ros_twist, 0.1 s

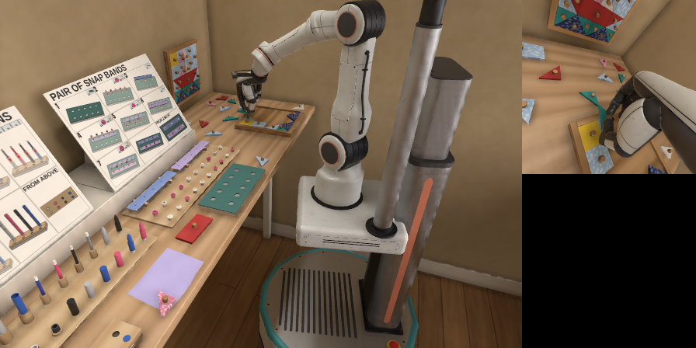R 421 -383 58, 2 -3 -100, 51 -86 4, 0, tips 24 51 154, 26 80 157, 9 62 99, -14 58 88, -31 57 80. Base. Camera 192 991 640, 10 -84 -54, -99 -12 0

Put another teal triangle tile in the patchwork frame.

twist: {linear: {x: -0.071, y: -0.041, z: -0.002}, angular: {x: -0.04, y: 0.01, z: 0.43}}
gripper: {position: 0.000}
thumb: {thumb_x: 0.000, thumb_y: 0.000, thumb_z: 0.000}
index: {index_x: 0.000, index_y: 0.000, index_z: 0.000}
middle: {middle_x: 0.000, middle_y: 0.000, middle_z: 0.000}
ring: {ring_x: 0.000, ring_y: 0.000, ring_z: 0.000}
little: {little_x: 0.000, little_y: 0.000, little_z: 0.000}
cmd_vel: {linear: {x: 0.000, y: 0.000}, angular: {z: 0.00}}
